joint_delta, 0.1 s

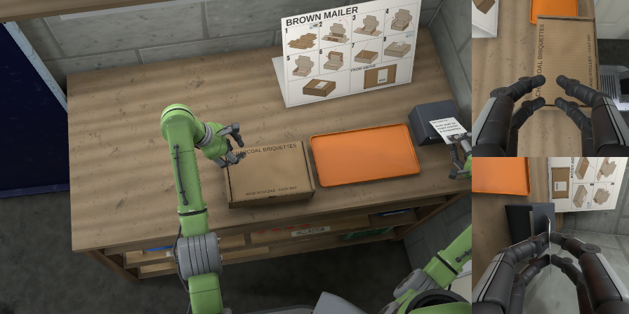R joints 56 2 39 72 78 -86 -29, 557 -552 949, 91 2 -42, 42 2 91, 0, tips 19 -6 145, 18 5 147, -18 5 146, -18 -5 146. L joints 2 20 63 31 91 -144 69, 605 78 980, 0 -53 -85, -100 0 0, 14, tips 19 15 147, 18 -15 147, -18 -15 147, -18 15 146. Torso joints 660. Base. Camera 104 146 2204, 37 -5 -93, -15 -99 -1

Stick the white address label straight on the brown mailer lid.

R538467555536536406570500t500515491i500475485m500475486r500525485 L500500500500500500500501t500500500i500500500m500500500r500500500 B500500500
